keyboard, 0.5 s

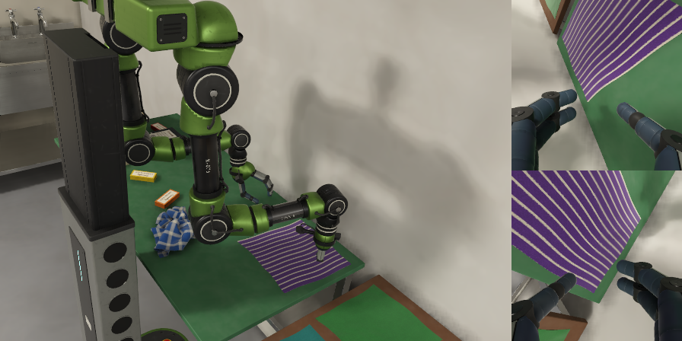R 287 947 1134, 8 80 59, 8 -60 80, 47, tips 0 -33 145, 12 31 146, -12 31 147. L 106 947 1383, 68 69 -25, -69 72 8, 47, tips 0 32 145, 12 -31 146, -12 -31 146. Base. Camera 1071, 4 52 85, 100 -9 0

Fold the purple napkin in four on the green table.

R> d4 f9 k4 e20 j4 L> d21 f8 s22 k4 q18 j8
